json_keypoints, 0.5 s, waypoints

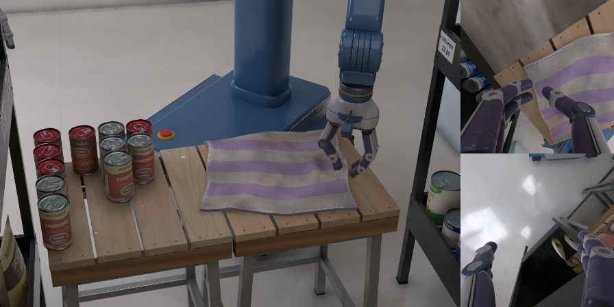R 659 -225 682, 0 0 -100, 0 100 0, 126, tips 0 -75 146, 12 74 147, -12 74 147. L 487 555 564, 0 -1 -100, 25 -97 1, 14, tips 0 16 146, 12 -15 147, -12 -15 147. Camera 1599 1037 1358, -70 -47 -54, -56 83 1
{"right": {"points": [659.3, -225.2, 802.3, 658.9, -298.2, 682.3, 658.9, -152.1, 682.3], "thumb": [0.0, -74.9, 145.6], "index": [11.5, 73.6, 146.7], "middle": [-11.5, 73.6, 146.7]}, "left": {"points": [487.7, 556.0, 684.2, 491.8, 538.5, 564.3, 483.1, 571.8, 564.0], "thumb": [0.0, 16.4, 145.6], "index": [11.5, -15.2, 147.1], "middle": [-11.5, -15.0, 146.7]}}

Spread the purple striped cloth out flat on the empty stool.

{"right": {"points": [659.9, -225.5, 802.1, 659.5, -298.5, 682.1, 659.5, -152.4, 682.2]}, "left": {"points": [497.1, 555.2, 623.4, 501.3, 537.5, 503.5, 492.5, 571.2, 503.2], "thumb": [0.0, 15.9, 145.4], "index": [11.5, -14.9, 147.0], "middle": [-11.5, -15.2, 147.0]}}
